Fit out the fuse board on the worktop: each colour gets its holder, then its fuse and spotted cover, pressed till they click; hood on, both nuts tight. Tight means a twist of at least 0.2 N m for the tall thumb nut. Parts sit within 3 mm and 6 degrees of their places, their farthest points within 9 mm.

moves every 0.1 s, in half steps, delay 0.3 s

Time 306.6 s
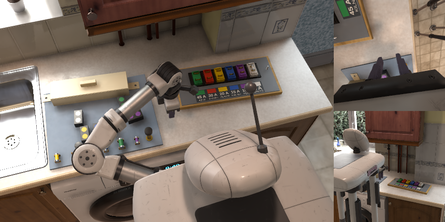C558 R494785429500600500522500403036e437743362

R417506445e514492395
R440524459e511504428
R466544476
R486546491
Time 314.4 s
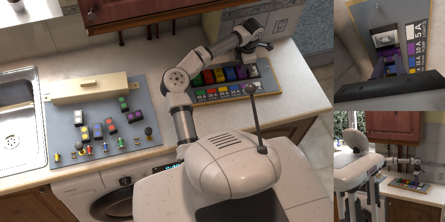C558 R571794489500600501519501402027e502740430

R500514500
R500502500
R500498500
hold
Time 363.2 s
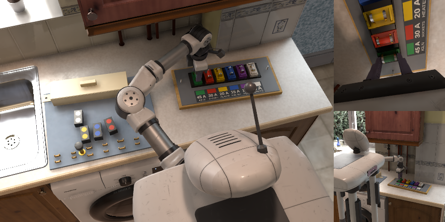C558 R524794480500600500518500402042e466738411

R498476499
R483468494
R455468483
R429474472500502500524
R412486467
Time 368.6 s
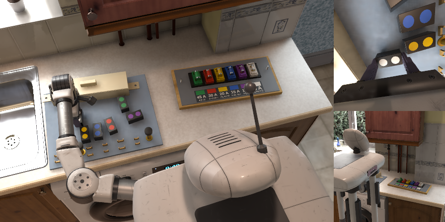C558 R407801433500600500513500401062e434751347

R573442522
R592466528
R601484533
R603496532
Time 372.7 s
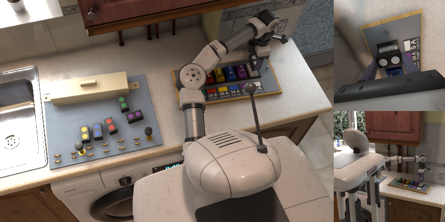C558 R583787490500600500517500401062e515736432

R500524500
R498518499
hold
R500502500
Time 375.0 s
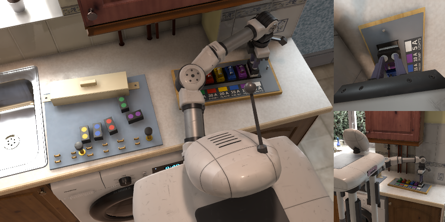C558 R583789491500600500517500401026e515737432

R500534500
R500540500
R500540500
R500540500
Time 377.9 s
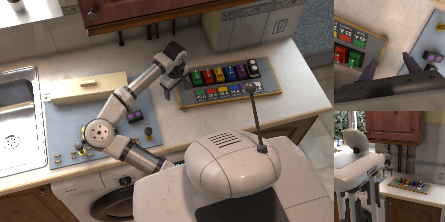C558 R499785451501600501429501430071e445740383

R404502458500528500500e483490412
R406502458499524502500
R414504461499520502500
R443526475500516500500
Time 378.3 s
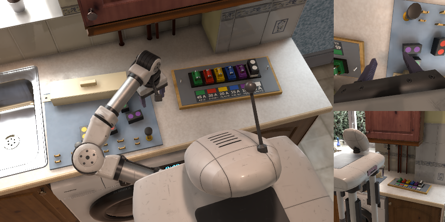C558 R478785442501600501415501448071e438742364

R474548489500512500500
R494548498
R500532500499502502500
R500514500
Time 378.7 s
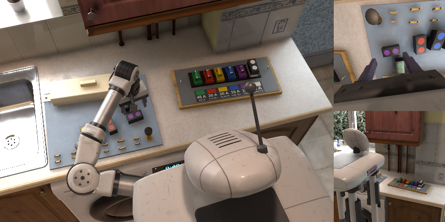C558 R462790434501600501408501461071e435748350

R500504500
hold
hold
R497512501
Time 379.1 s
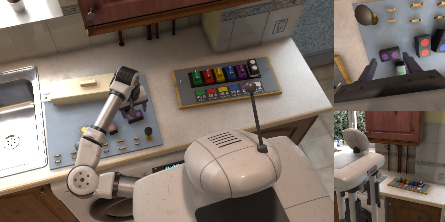C558 R462795434500600500407500462071e434750350

R495526503500498500500
R497534503
R499532502
R502526501
R500518500
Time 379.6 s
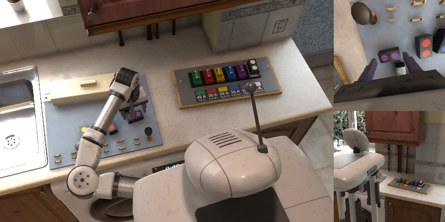C558 R462797435500600500408500462071e434751350

hold
hold
R500500500500500500486
hold
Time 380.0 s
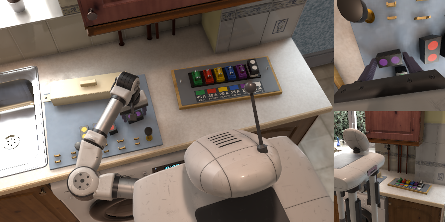C558 R462803435500600500408500461071e434754350

hold
hold
hold
hold
hold
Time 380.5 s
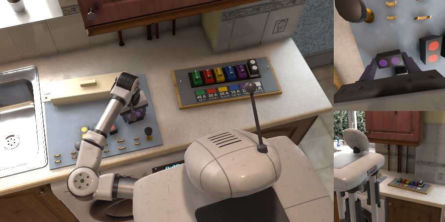C558 R462803435500600500408500461062e434754350

hold
R500482500
R500462500
R504440501500494500500
R513424506500488500500
R538424519500482500500
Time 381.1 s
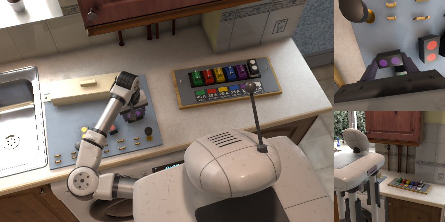C558 R462799435500600500408500461062e434752350

R563436532498478499500
R582460540498474499500
R593482544500470500500
R597496545500466500500
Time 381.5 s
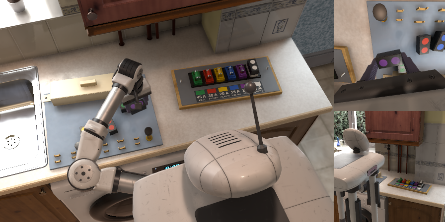C558 R467785438500600500412500452062e435745353

R599500545501466498500
R596500547501464498500
R594500546500462500500
R593500544500462500500
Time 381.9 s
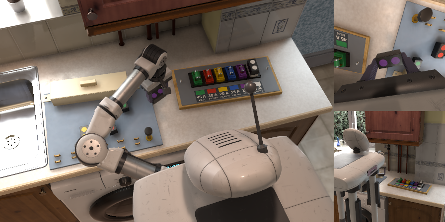C558 R488781447500600500426500433062e440737369

R591500543501464498500
R589500542501464498500e549496573
R589500542500462500500e553508576
R590500545500462500500e560504575
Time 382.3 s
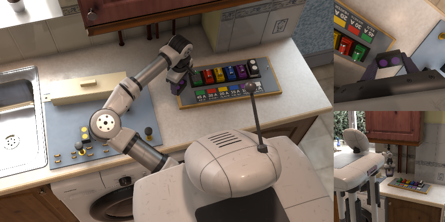C558 R511781459500600500450500413062e452730391

R592500545500464500500
R595500544500464500500
R597502545500464500500
R598500547500466500500
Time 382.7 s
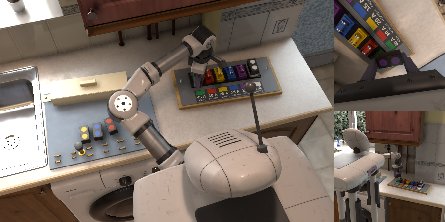C558 R528781467500600500473500404062e462731403

R596500547502470501500
R594502546503474499500
R589504544501476498500
R576508538500482500500
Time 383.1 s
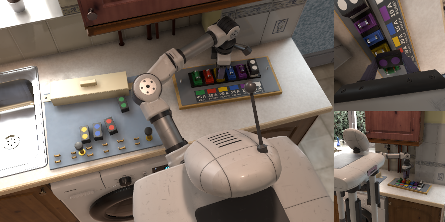C558 R549781478499600499499499400062e480729417

R560514528502488501500
R538518519502492501500
R520518511
R507512504
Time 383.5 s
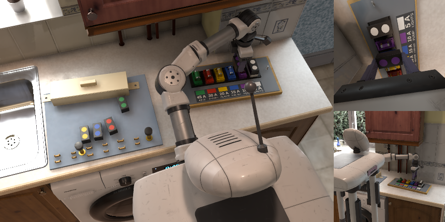C558 R567783486500600499515500401062e499731427

hold
hold
R500500500
R500502500
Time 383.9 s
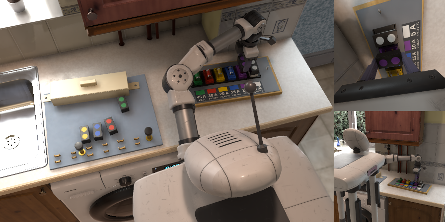C558 R571786488500600500518500402062e504733429

R500510500
R500520500
R500528500
R500530500
R500526500
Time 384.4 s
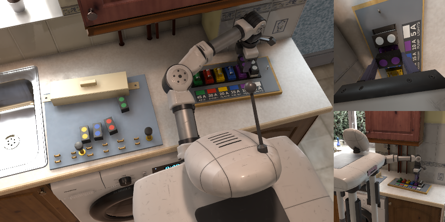C558 R571788488499600500518500402062e504734429

R501518498
R501508498
R500502500
hold
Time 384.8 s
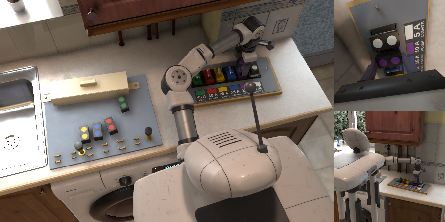C558 R571793489499600500518500402062e504736430

hold
R500502500500500500510
R500502500500500500504
R500492500
R500474500
R500466500
R500478500
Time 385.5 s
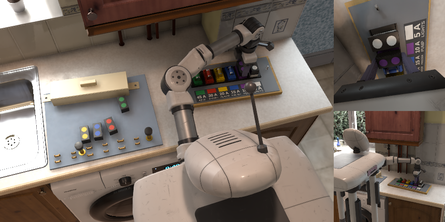C558 R571793488499600500518500402062e503736430

hold
hold
R500500500500500500460
hold
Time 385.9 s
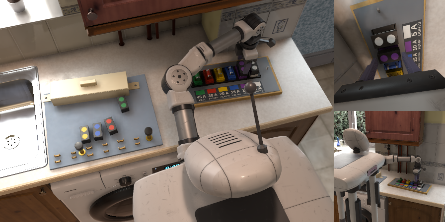C558 R571788488500600500518500402066e504734429

hold
hold
R500502500
R500508500
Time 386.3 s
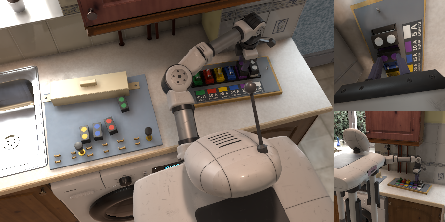C558 R571788488500600500518500402030e504734429

R500516500
R500522500
R500530500
R500538500
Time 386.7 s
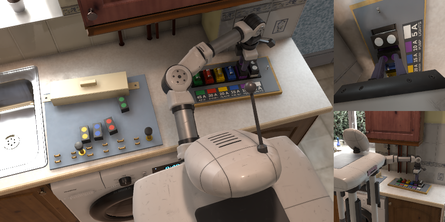C558 R571789488500600501518501402026e504735429

R500544500
R500544500
hold
hold
